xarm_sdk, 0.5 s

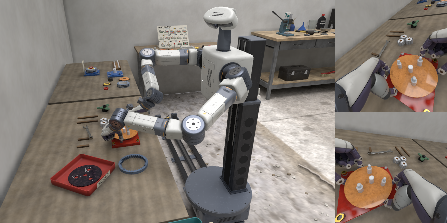R 556 3 29, 22 25 -94, 74 -67 -1, 28, tips 15 17 124, 15 76 126, 7 44 75, -10 40 67, -22 39 60. L 644 99 30, -24 -25 -94, -74 67 2, 27, tips 12 -18 124, 15 -76 125, 6 -43 73, -10 -41 65, -21 -39 59. Base. Camera 653 1213 705, -22 -87 -44, -97 24 -1
right.set_servo_cartesian([555.9, 3.0, 29.2, -179.3, -19.4, 47.7])
right.set_gripper_position(247)
right.move_thumb(15.2, 17.2, 124.3)
right.move_index(15.2, 76.5, 125.6)
right.move_middle(6.6, 43.6, 74.5)
right.move_ring(-9.9, 40.3, 66.6)
right.move_little(-21.5, 39.4, 59.8)
left.set_servo_cartesian([643.7, 99.1, 29.9, 179.0, -20.1, -131.7])
left.set_gripper_position(239)
left.move_thumb(12.0, -18.0, 124.1)
left.move_index(14.5, -76.5, 125.0)
left.move_middle(6.4, -43.4, 73.3)
left.move_ring(-10.0, -40.6, 64.8)
left.move_little(-21.0, -39.1, 58.9)
base.move(0.0, 0.0, 0.0)

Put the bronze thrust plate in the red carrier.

right.set_servo_cartesian([553.4, -0.7, 30.3, -179.2, -19.5, 47.6])
right.set_gripper_position(273)
right.move_thumb(19.2, 14.9, 125.1)
right.move_index(16.0, 78.5, 125.6)
right.move_middle(6.6, 43.6, 74.6)
right.move_ring(-10.7, 40.4, 66.2)
right.move_little(-21.3, 39.5, 59.7)
left.set_servo_cartesian([645.6, 101.4, 30.7, 179.0, -20.3, -132.0])
left.set_gripper_position(278)
left.move_thumb(15.0, -14.9, 124.0)
left.move_index(14.8, -79.6, 125.0)
left.move_middle(6.4, -43.5, 73.4)
left.move_ring(-10.0, -40.6, 65.8)
left.move_little(-21.0, -39.1, 60.0)
base.move(0.0, 0.1, 0.0)
